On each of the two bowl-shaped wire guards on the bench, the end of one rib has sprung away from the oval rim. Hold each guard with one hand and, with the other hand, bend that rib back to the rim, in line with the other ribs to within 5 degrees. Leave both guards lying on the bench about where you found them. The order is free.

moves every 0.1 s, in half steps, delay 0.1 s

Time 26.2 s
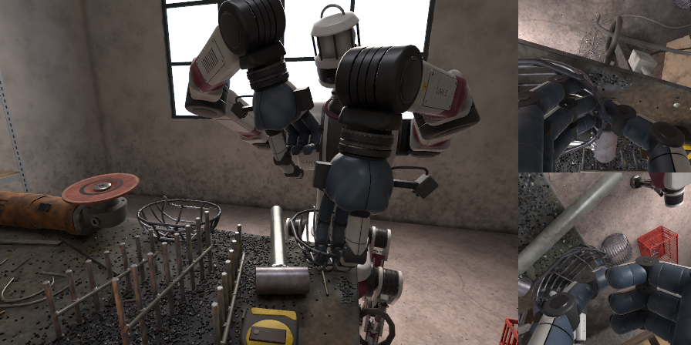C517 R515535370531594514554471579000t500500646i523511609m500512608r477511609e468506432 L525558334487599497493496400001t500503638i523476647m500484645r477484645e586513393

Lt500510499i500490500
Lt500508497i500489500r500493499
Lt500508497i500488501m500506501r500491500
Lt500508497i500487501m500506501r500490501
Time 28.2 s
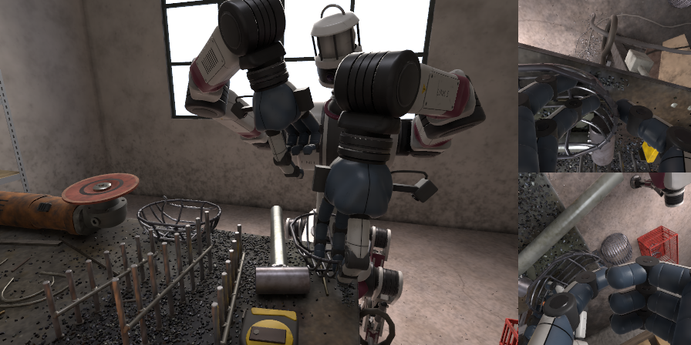C517 R515535370531594514554471579000t500500646i523511609m500512608r477511609e468506432 L525559333487599494492493401011t500518640i523465647m500489647r477465645e588513392

R494498501494488501500 Li500512500r500511502
R490496503488480500500 Li500507500r500511501
R487496505484472500500 Li500506500r500505500
R484496504483468502500 L500496500t500500501i500502499m500499499r500500499
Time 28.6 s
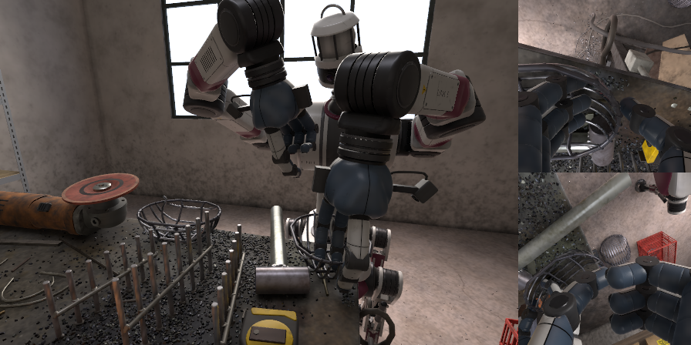C517 R513535370529595511545476586000t500500646i523511609m500512608r477511609e467505433 L525559333487599494492493401029t500525644i523474647m500478647r477475647e588513392

R482496505483466502500 L500490500i500503500m500499500r500502500
R482494505483466502500 L500486500498500501500
R480494504483466502500 L500484500i500501500
R481496503484464504500 L500476500496500502500
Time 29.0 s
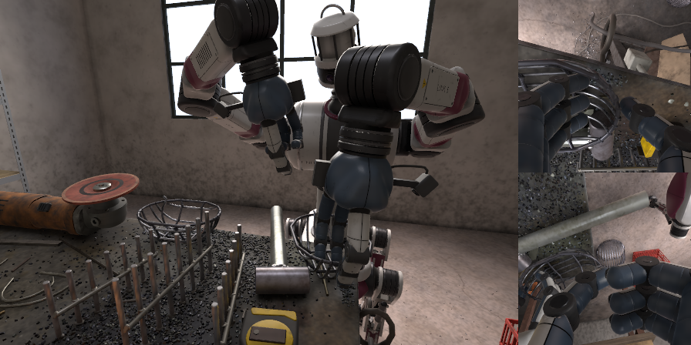C517 R510534371526596506526487596000t500500646i523511609m500512608r477511609e463505435 L524557333487599494493493401029t500525645i523476647m500477647r477476647e588512392

R480498504484464504500 L497466504495500503500
R480496504484466504500 L495454507494500506500
R481496506485466506500 L488446511494498506500
R480498504485466506500 L484450513495492507500e506480506
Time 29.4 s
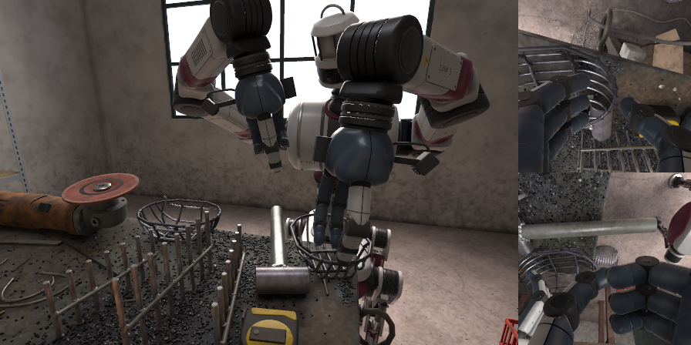C517 R505533372522598500497501600000t500500646i523511609m500512608r477511609e459505438 L524548334484598490493488401030t500524645i523477647m500477647r477477647e590508393

R478498505485464506500 L483462514500484509500
R477498504486464508500 L483472511504478511500
R478498505486466508500 L480476513507476512500
R478498505488466507500 L479480516508478510500
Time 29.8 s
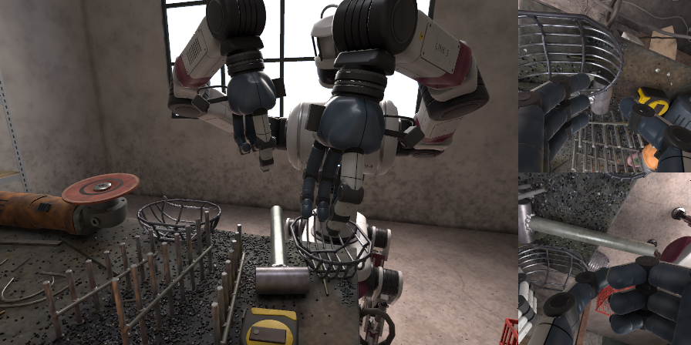C517 R500532373517598495471510595000t500500646i523511609m500512608r477511609e456505440 L520540337479597488506489401030t500524645i523477647m500477647r477477647e590504395

R477500504488464507500 L479484516508478510500
R477500504487464509500 L477488517508478510500
R477500504487466509500 L479488516509478509500
R475500505489466509500 L477490520509478509500
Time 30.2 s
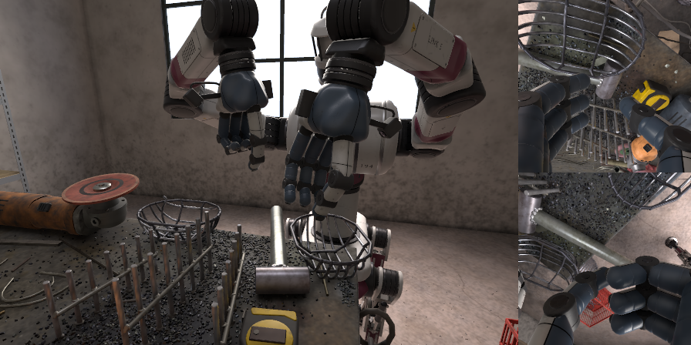C517 R495532374513598489446517583000t500500646i523511609m500512608r477511609e452506443 L515537341474596490523496403030t500524645i523477647m500477647r477477647e589502396

R474502503490466510500 L474494519509478509500
R477502504488464511500 L476496518509480509500
R477500504488464511500 L474496519510480506500
R475500505491466512500 L472498520510480506500
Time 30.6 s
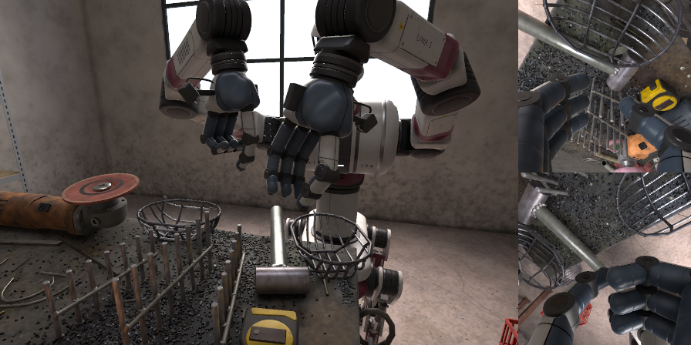C517 R490532374510598483426518564000t500500646i523511609m500512608r477511609e448507446 L510535345470595492538504408030t500524645i523477647m500477647r477477647e587502397

R475502505491466512500e483512511 L472500520510480506500
R475502505489464513500 L474502519510480506500
R475504505490466515500 L472502520510480506500
R475502505492466514500 L472504520510482506500
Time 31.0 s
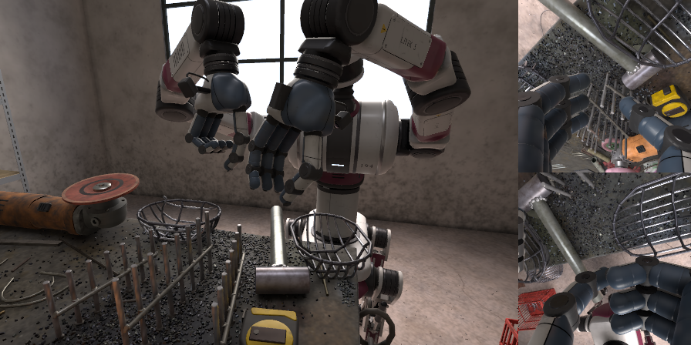C517 R484533375505597478410514541000t500500646i523511609m500512608r477511609e444509449 L504535349467594494551513415030t500524645i523477647m500477647r477477647e584502399

R477502504492466514500 L474504519510482506500
R474504503492466514500 L474504519510482506500
R474504503493466516500 L474506519512482505500
R474504503493466516500 L476506518512482505500
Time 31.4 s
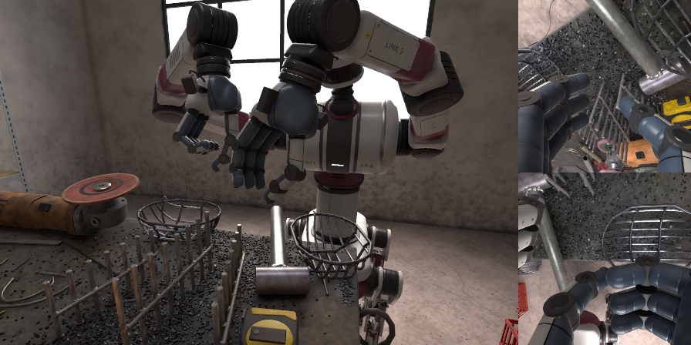C517 R479533376501596473402506517000t500500646i523511609m500512608r477511609e441511453 L498536353464593497562521424030t500524645i523477647m500477647r477477647e582502400

R475504505493466516500 L474506519509482504500
R475504505494466517500 L474506519507482505500
R475504505494466517500 L477508520507484505500
R474506503494466517500 L479508516510484506500
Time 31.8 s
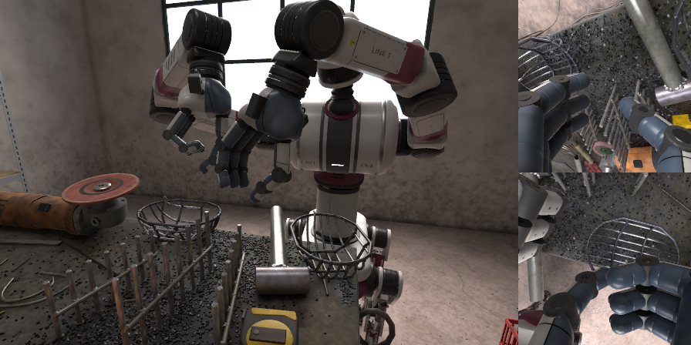C517 R474534377497595468401494491000t500500646i523511609m500512608r477511609e438512456 L493537357461592498570528435030t500524645i523477647m500477647r477477647e580503401

R474506503494466517500 L477508517510484506500
R477504504495468519500 L476508515508484507500
R477504504495468521500 L479506516507484505500
R475506505497468520500 L481506515507486505500
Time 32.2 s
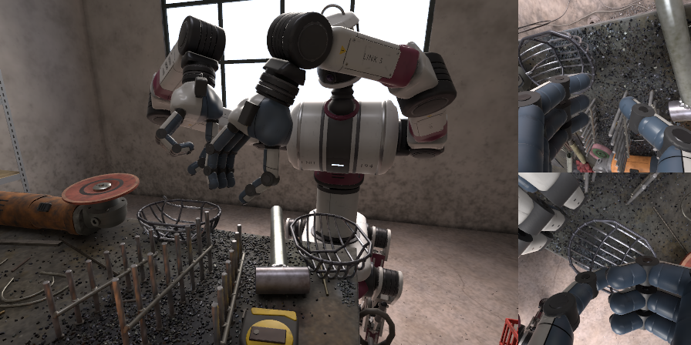C517 R468535377493592462408480468000t500500646i523511609m500512608r477511609e435514460 L488539361458591499576535446030t500524645i523477647m500477647r477477647e579503401

R474506503496468518500 L481508515507486505500
R476506502495466519500 L482508512507486505500
R477506504495468521500 L483506511507486505500e502508495
R478506505498468522500 L484506513509486504500e502510495
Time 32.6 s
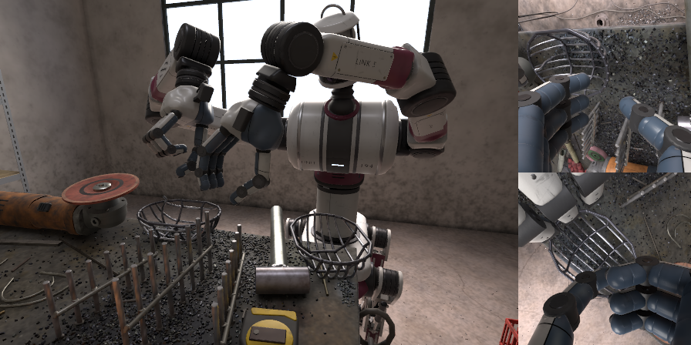C517 R463536378490590457422466447000t500500646i523511609m500512608r477511609e432515465 L484541364455589500580540456030t500524645i523477647m500477647r477477647e579502402

R477506504498468522500 L485508510509488504500e502506499
R477506504496468523500 L485506510507488505500
R477508504496470523500 L485504510507488505500
R479508503499470523500 L489504509506490503500
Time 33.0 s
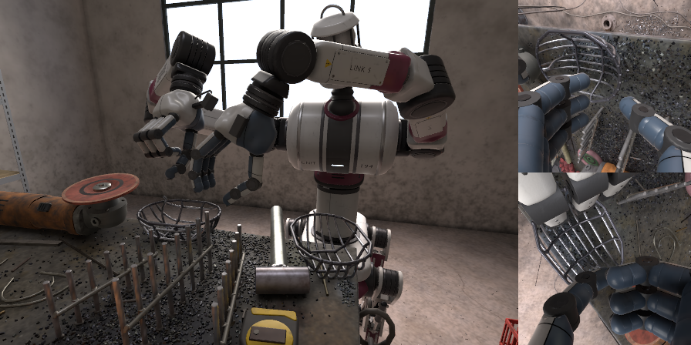C517 R458537379486587452443453432000t500500646i523511609m500512608r477511609e429517469 L481542367452588501583545467030t500524645i523477647m500477647r477477647e579504401

R479508503499470523500 L490506508506492503500
R481506503498472522500 L492504507504492503500
R485504502498478517500 L495502503504494503500
R489504501500486512500 L496502502503496501500
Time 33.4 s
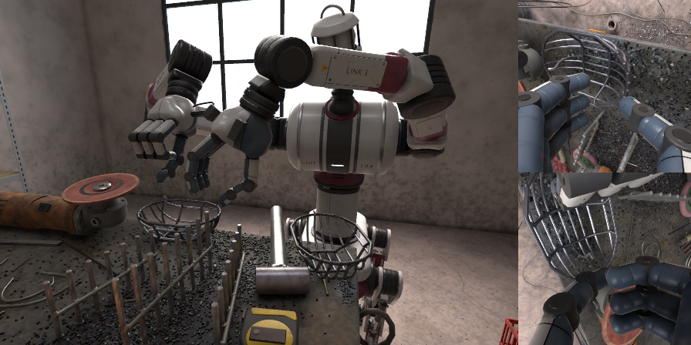C517 R454539379482584448467445423000t500500646i523511609m500512608r477511609e427519473 L479543368450587501584548474030t500524645i523477647m500477647r477477647e579504401

hold
hold
hold
hold
hold
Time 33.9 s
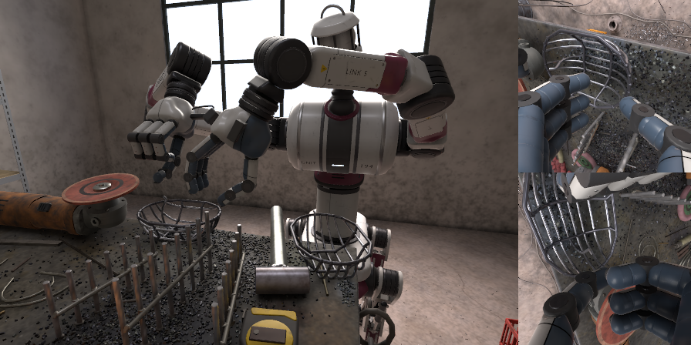C517 R453539379481583447472444422000t500500646i523511609m500512608r477511609e426520474 L478543368450587501584549475030t500524645i523477647m500477647r477477647e579504401

L500498500
R501498502
hold
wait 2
R503504494 L508514498
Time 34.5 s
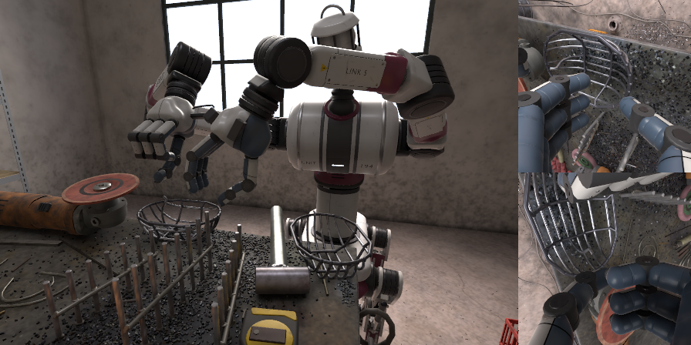C517 R453539379481583447472444422000t500500646i523511609m500512608r477511609e426520474 L478543368450587501584549475030t500524645i523477647m500477647r477477647e579504401

R509508488 L514528497
R517512481e506508478 L510540497
R519512480 L500544500
R515512482 L494542501
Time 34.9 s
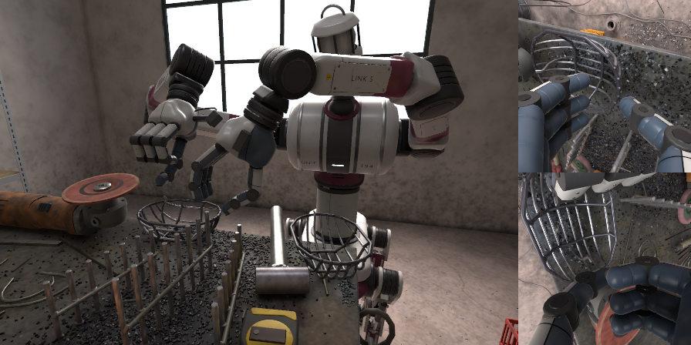C517 R455540377481583448472444422000t500500646i523511609m500512608r477511609e427520472 L480548368450587501584549475030t500524645i523477647m500477647r477477647e582504399

R512510484 L494538501
R511508487 L495532503
R509506491 L495528503
R506504494 L496522502
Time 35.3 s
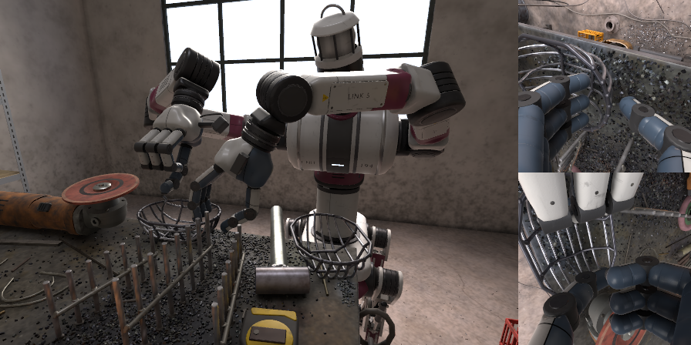C517 R457543374481583448472444422000t500500646i523511609m500512608r477511609e429520468 L479556368450587501584549475030t500524645i523477647m500477647r477477647e582507398

R504504495 L496516500
L497508499
L500502500
hold
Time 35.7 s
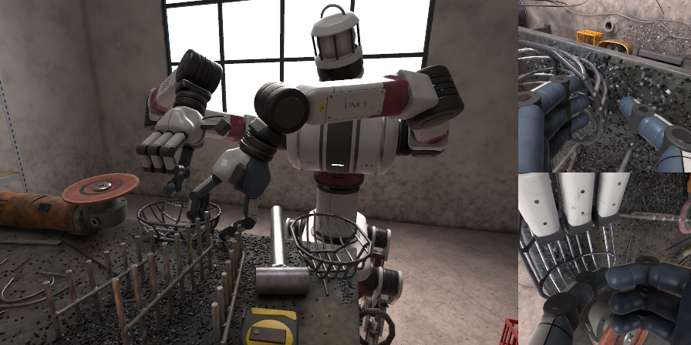C517 R458543373481583448472444422000t500500646i523511609m500512608r477511609e429520467 L478560368450587501584549475030t500524645i523477647m500477647r477477647e581509397

hold
Lt500491500i500508500m500508500r500508500
Lt500480494i500514495m500514495r500514495
Lt500477491i500514495m500514495r500514495
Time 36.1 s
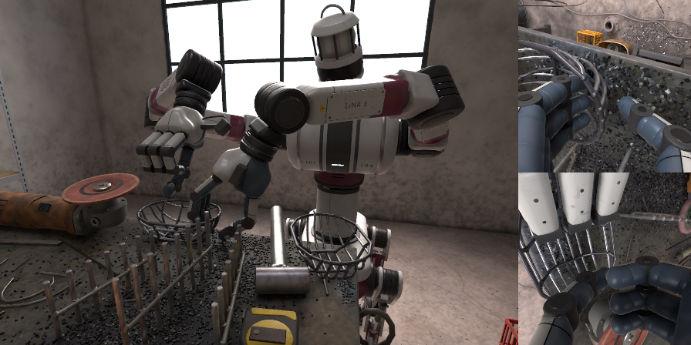C517 R458543373481583448472444422000t500500646i523511609m500512608r477511609e429520467 L478560368450587501584549475022t500521645i523480647m500480647r477481647e581508397

Lt500478490i500514495m500514495r500514495
Lt500481490i500513494m500513494r500513494
Lt500481490i500513494m500513494r500513494
Lt500481489m500513493r500513494
Lr500513493
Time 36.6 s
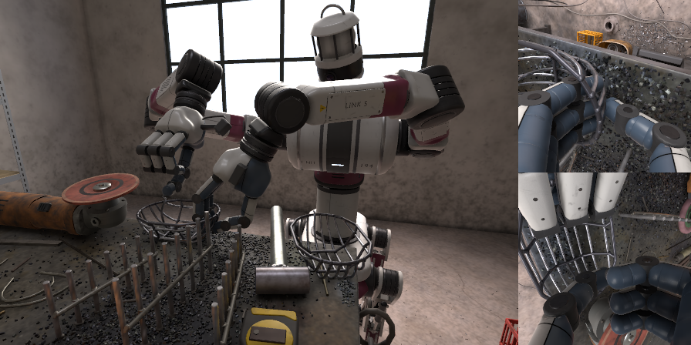C517 R458543373481583447472444422000t500500646i523511609m500512608r477511609e429520467 L478560368450587501584549475000t500506640i523490643m500493642r477491643e581508397

hold
hold
R512500498 L511500496
R526500493 L524500494
R540500489 L538500490
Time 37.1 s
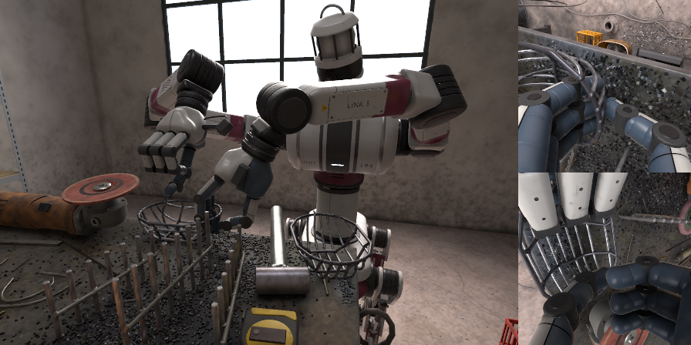C517 R460543372481583447472444422000t500500646i523511609m500512608r477511609e429520466 L480560368450587501584549475000t500506640i523490643m500493642r477492642e582508397

R543502490 L543500490
R536512491 L536500491500500500500
R526522493 L524500494
R514528497500498500500 L511500496
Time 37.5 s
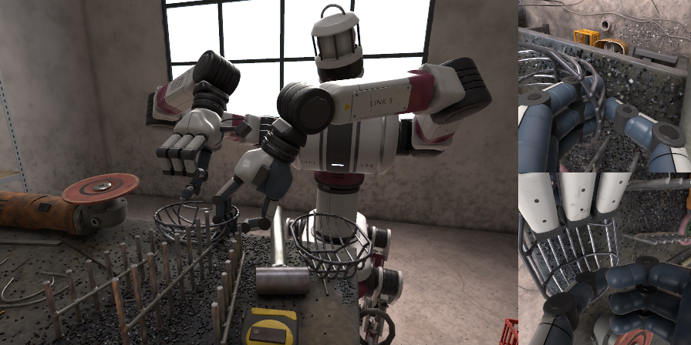C517 R468545370481583448472444422000t500500646i523511609m500512608r477511609e432519462 L487560366449586501583549475000t500506640i523490643m500493642r477492642e590506394

R506530499
R500526500
R498520501
R494510501
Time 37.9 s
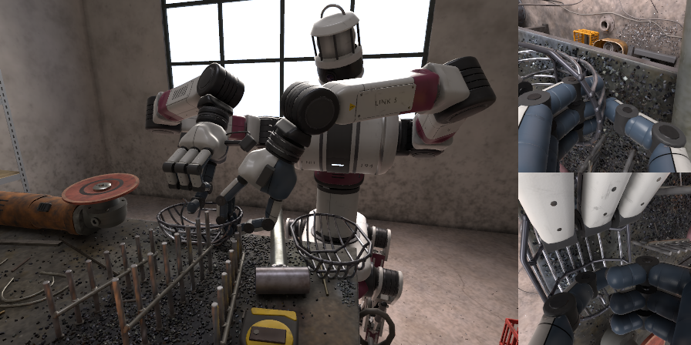C517 R469551370481583447472444422000t500500646i523511609m500512608r477511609e432521461 L489560366450586501584549475000t500506640i523490643m500493642r477492642e592505394

R492502502 Le504504498
R490496503
R492494502 L502502499
R492492502 L506502499498500496500
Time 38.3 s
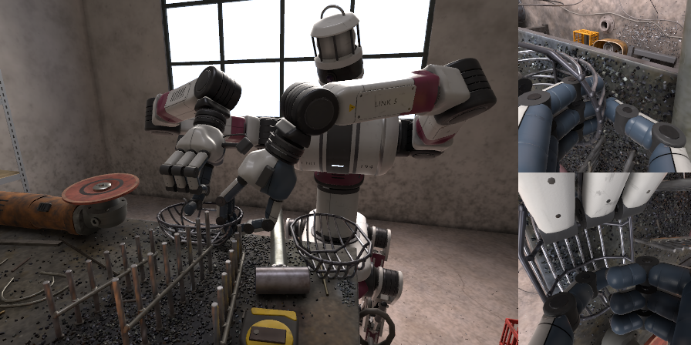C517 R468551370482583447473444422000t500500646i523511609m500512608r477511609e431522462 L488560366450586501584549475000t500506640i523490643m500493642r477492642e592506393

R492492502 L514504497496500493500
R489494501t500501499 L519508494496500489500
R486492503 L526512490497498486500
R480490504 L530516488497498486500i500515493
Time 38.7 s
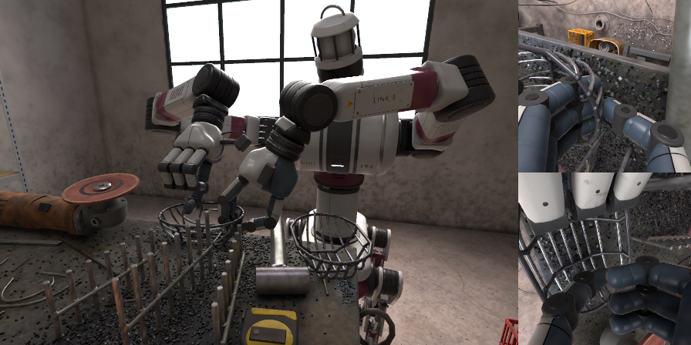C517 R467550370482583447473444422000t500497647i523511609m500512608r477511609e431522462 L490560366453588500585545474000t500503640i523487644m500491643r477490643e592505394

R476488506t500505497 L536518487497498486500i500516493
R472488507t500507496 L538520486496498484500
R465488508 L539522483498498483500t500488491
R462490510 Lt500489491
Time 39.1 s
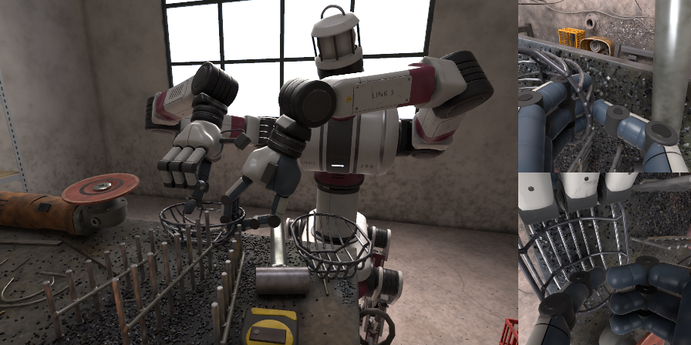C517 R467550370483583447473444422001t500493648i523511609m500512608r477511609e431521463 L493560366458591498588540474000t500495635i523477647m500481646r477480646e591503395

R460490511t500510495 L530522484499498489500t500489492
R462492510t500511495
R462492510t500512494
Rt500513494 Lt500492494
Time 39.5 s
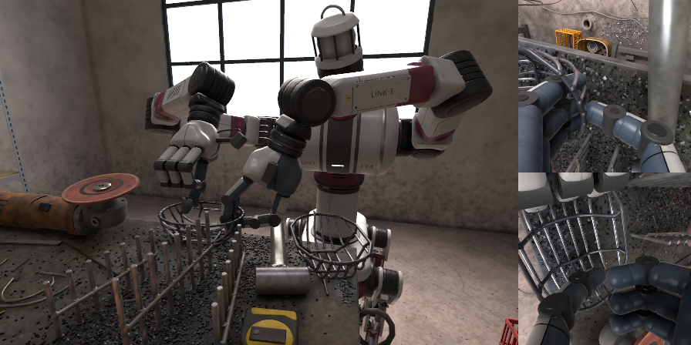C517 R466550371483583447472444422002t500492648i523511609m500512608r477511609e430522464 L493560366460591498588539473000t500490632i523473648m500477647r477476647e591503395

R467492507t500514493
Rt500514493
Rt500515492
Rt500516492
R465490508502500504500t500516492
R463490507504500503500t500517492 L528522485
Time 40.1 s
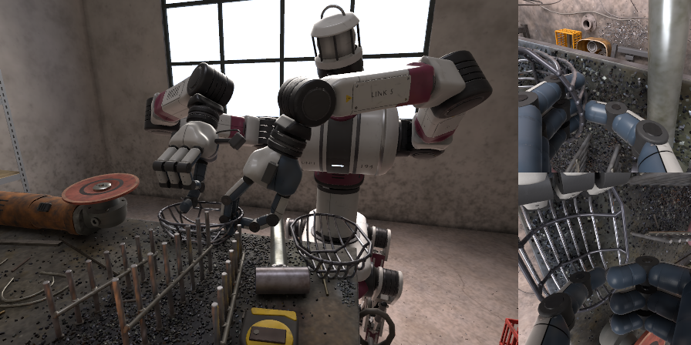C517 R465550371483583447472444422000t500494647i523511609m500512608r477511609e430522464 L493560365460592498588538474000t500489632i523472648m500476647r477475647e591503395

R458492507505502502500t500517491 L530522484
R455496509508502502500t500518491
R453498510508502502500t500519490 L532520483
R453500510507502501500t500519490
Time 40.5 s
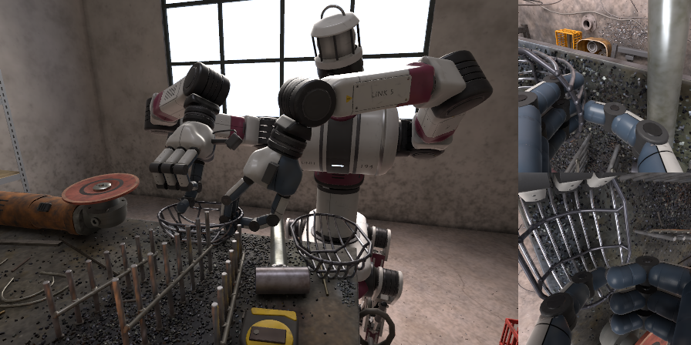C517 R464551372484585450472447420000t500497646i523511609m500512608r477511609e430522465 L493560366460591498588539474000t500488632i523471648m500475648r477474647e591503395

R452502508507502501500t500518490 L533520482
R452502508510502501500
R454502507510502501500
R454504507507504501500
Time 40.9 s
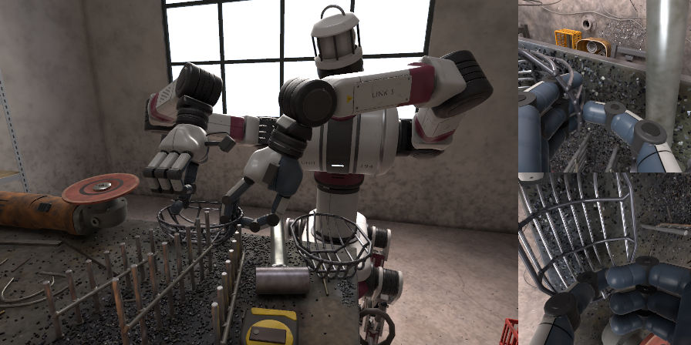C517 R461552372486588454471452417000t500502644i523511609m500512608r477511609e430522465 L494560365460592498589538474000t500488632i523470648m500474648r477474648e591503395

R452504508507504501500t500512492
R451506506509502500500
R453506506t500510493
R452508508504504503500t500508494
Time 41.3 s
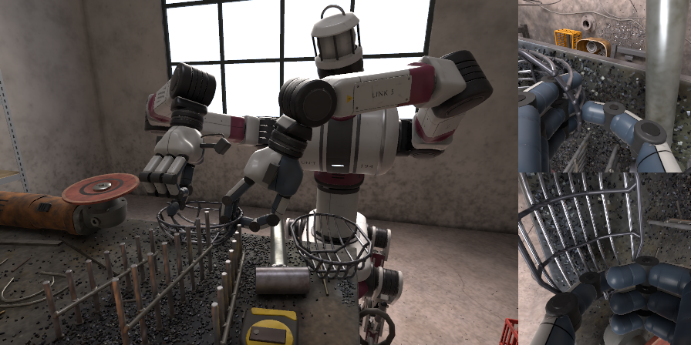C517 R459554373488590458471457415000t500505643i523511609m500512608r477511609e430522464 L494561365460592498589538474000t500487631i523469648m500474648r477473648e591503395

R452510508t500507495
R451510506t500506496
R451510506
R454510507t500504498
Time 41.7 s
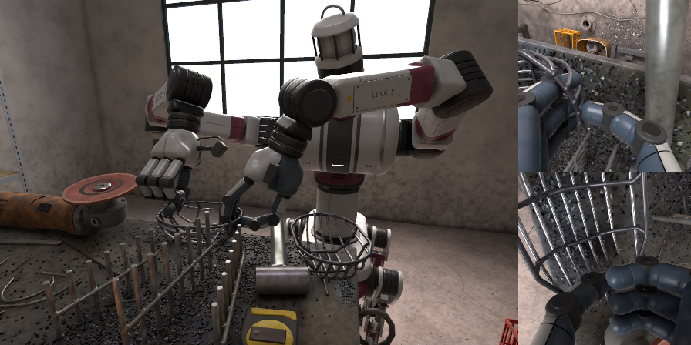C517 R458555373488591459471458414000t500507641i523511609m500512608r477511609e429523465 L494561366460592498589538474000t500487631i523469648m500474648r477473648e591503395

R455508506t500502499
Rt500501500
Rt500500501
R455508506
Rt500499501 L529520482
R462506505t500498501 L523518483498498496500
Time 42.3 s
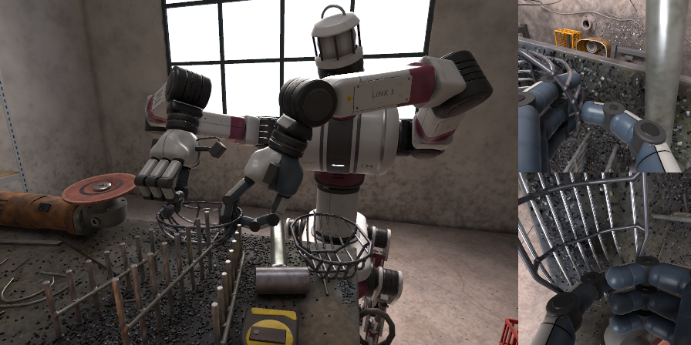C517 R458555373487590459471457414000t500506642i523511609m500512608r477511609e429523465 L494560366460592498589538474000t500487631i523468648m500473648r477473648e591503395

R468504504t500497502 L513514486500498500500
R478502501t500496502 L508510489501500502500
R487500501t500495503 L500506491500500504500
R499498498 L497504495500500504500
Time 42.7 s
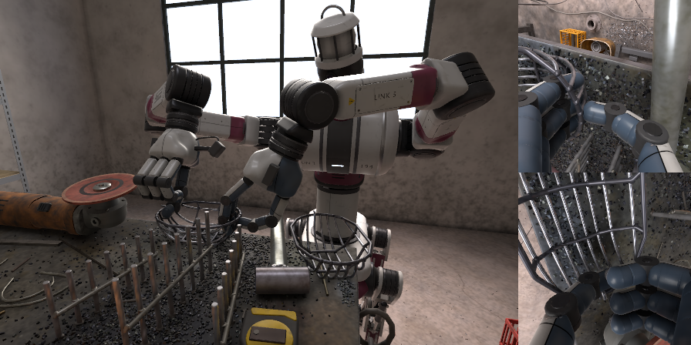C517 R457555373486591460470458414000t500503643i523511609m500512608r477511609e429523465 L492560365456590499587542475000t500490632i523472648m500477648r477475648e591503395

R509494495t500496502 L496504497500500504500
R513484495 L495502498500500504500i500524491m500525489r500526489
R513472495 L493502499500500504500t500487490i500521492m500522490r500523490
R510460497t500499500 L491500500t500484489r500521491
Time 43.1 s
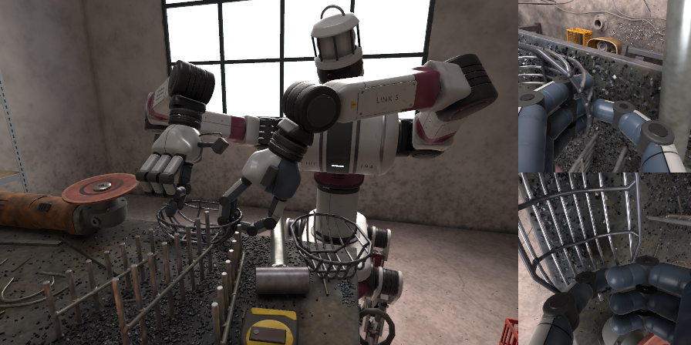C517 R459553372486591460470458415000t500500645i523511609m500512608r477511609e431521463 L491560365453588500585546475000t500497636i523480646m500484646r477482646e592504394

R504456500t500501500e510484490 L491500500501502502500
R500464500e506492494 L490502503
R498474501496500502500 L489504504500500500500e490510499
R493474508492500502500 L480506504
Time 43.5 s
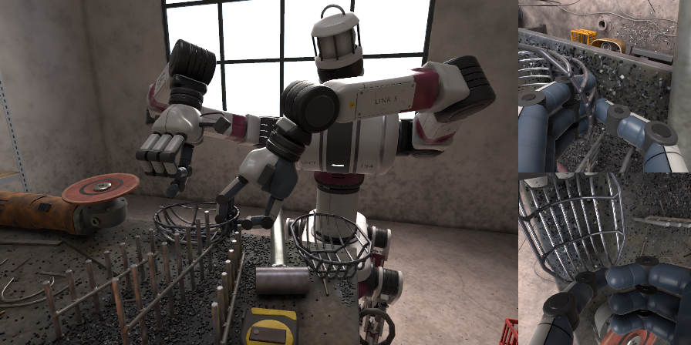C517 R460543372486590460470457415000t500500646i523511609m500512608r477511609e432518462 L489560365451587501584548475000t500497637i523483645m500487645r477486645e592505394

R489470517489500504500 L473504506500500500500
R484478529487500505500 L466502509
R481488536487500505500 L465502510501500502500
R482492530489500504500 L467502507
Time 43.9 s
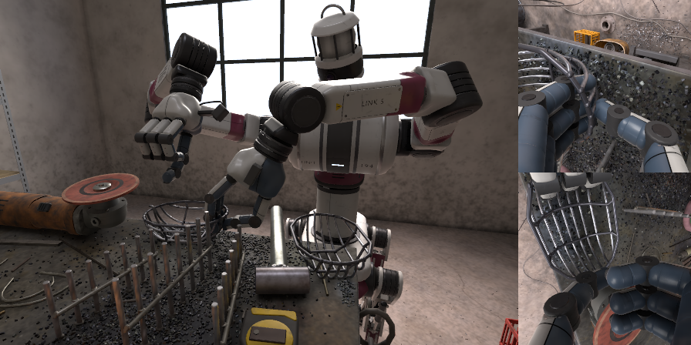C517 R457538377483586452472449419000t500500645i523511609m500512608r477511609e430517467 L483559367450587501584548475000t500497637i523483645m500487645r477486645e587507395

R487494521492502502500 L475502505
R492498511 L488502502
R497500504498500501500
hold
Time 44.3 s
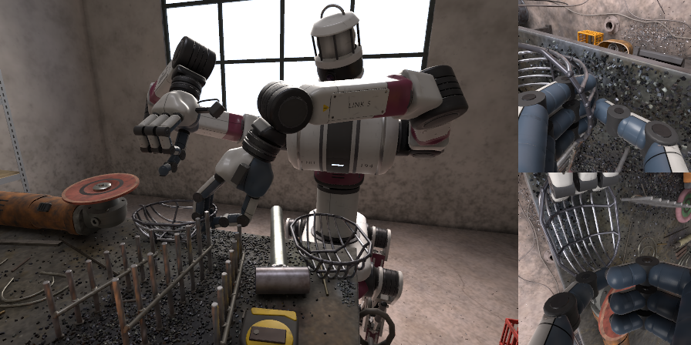C517 R455536381481583448472444422000t500500645i523511609m500512608r477511609e427519473 L479559368449586501583549475000t500497637i523483645m500487645r477486645e582509396

hold
hold
R500502500
hold
R500504500
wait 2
